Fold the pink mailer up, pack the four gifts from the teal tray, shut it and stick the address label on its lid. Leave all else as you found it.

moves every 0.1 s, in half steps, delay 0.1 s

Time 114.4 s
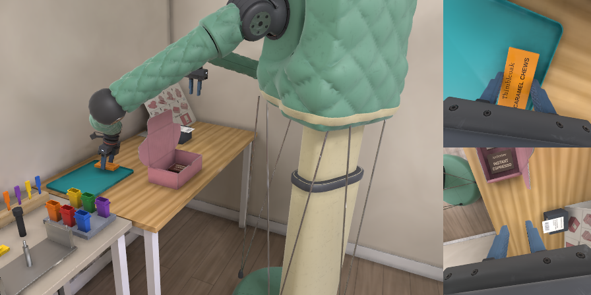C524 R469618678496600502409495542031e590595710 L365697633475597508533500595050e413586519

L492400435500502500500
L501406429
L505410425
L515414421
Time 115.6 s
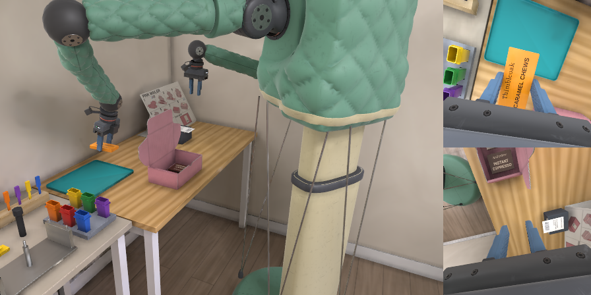C524 R470618678495600502409495542031e590595710 L382655587476597509535500594050e405519486

L601492440
L605498447
L611504459500502500500
L612506471
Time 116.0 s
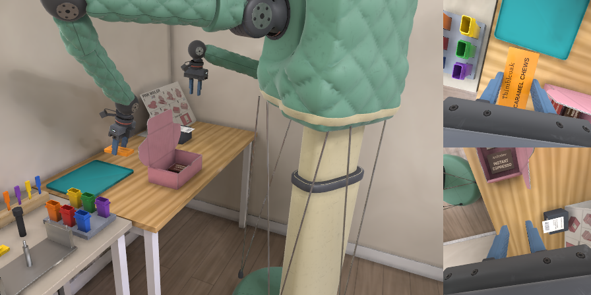C524 R470618678495600502409495542031e590595710 L399653576476597509536500593050e405506486

L618508486499502499500
L615510500499502499500
L616514518
L607512535500502500500
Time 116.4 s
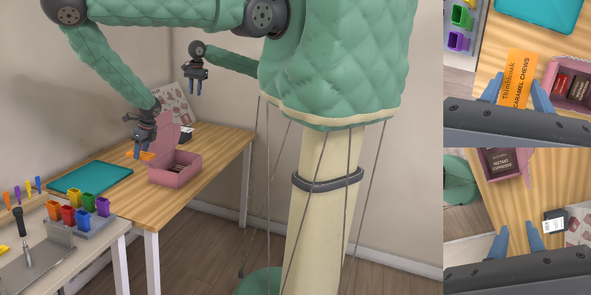C524 R470618678495600502409495542031e590595710 L425655571476597509537501593050e405512485

L603512553
L590510566500502500500
L581512583500502500500e512648524
L568514593e517650537
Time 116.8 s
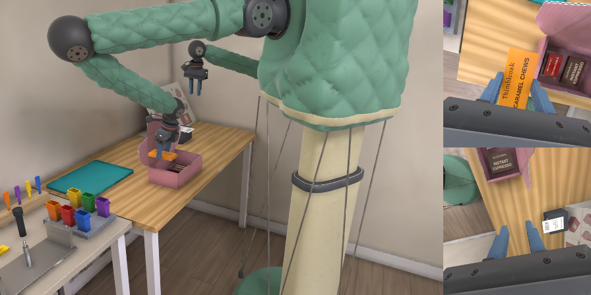C524 R470618678495600502409495542031e590595710 L443658580476597509538501592050e407536485

L553516600501502501500e522646545
L544520602500502500500
L534524606500502500500
L523528606
